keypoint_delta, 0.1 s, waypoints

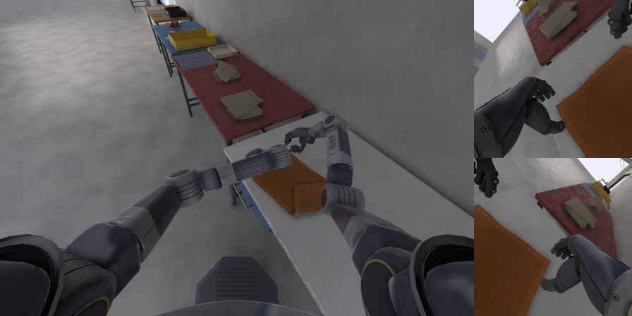R 288 600 546, 0 100 0, -65 0 76, 61, tips 15 9 124, 20 85 126, 4 85 125, -12 86 121, -28 88 109. L 99 600 423, 0 100 0, 42 0 -91, 61, tips 14 -8 125, 21 -85 125, 4 -85 125, -12 -85 122, -28 -87 110. Base. Head 0 52. Camera 1482, 0 79 62, 100 0 0

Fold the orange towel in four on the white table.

R500506500497500503503500497t500500500i500500500m500500500r500500500l500500500 L502506499502500498498500506t500500500i499499500m499499501r500500500l499500500 B500500500 E499500
